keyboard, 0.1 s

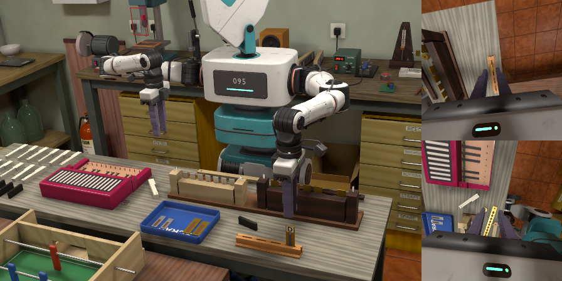R -237 723 1722, 0 100 0, 43 0 90, 37. L 156 762 1203, 0 100 0, -42 0 -91, 24. Base. Camera 906, -3 41 91, 100 8 0

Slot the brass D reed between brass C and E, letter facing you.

L> f7
